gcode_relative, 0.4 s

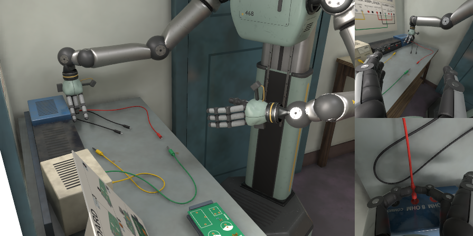R 591 -568 40, 4 7 -100, 41 91 8, 3, tips 0 -12 127, 23 102 130, 0 8 130, -23 101 131. L 463 66 208, 15 -97 -17, -99 -15 0, 126, tips 0 76 145, 23 -74 147, 0 -74 147, -23 -74 147. Base. Camera 1330 614 691, -68 -58 -45, -65 76 0

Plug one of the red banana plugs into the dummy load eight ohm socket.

T1 G91 G1 X5.4 Y-2.8 Z-0.1 A2.5 B-1.3 C2.2 S0.0
T2 G91 G1 X-0.3 Y0.1 Z0.1
